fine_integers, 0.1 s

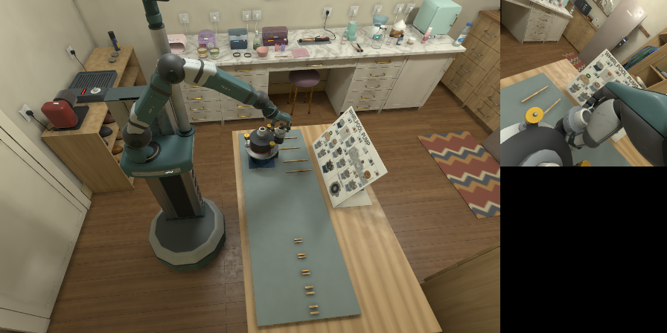R -15 630 1092, 0 0 -100, -10 100 0, 37, tips 17 12 124, 14 83 125, 6 45 69. Base. Camera 852 393 1921, -62 6 -78, 11 99 0
-1493,63006,109150,-1504,31368,-47,3656,1662,1196,12447,1393,8250,12528,635,4453,6918,0,0,0

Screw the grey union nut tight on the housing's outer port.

-1453,63014,109135,-1506,31378,-65,3183,-441,1651,12447,3351,7741,12531,638,4453,6842,9,0,-6
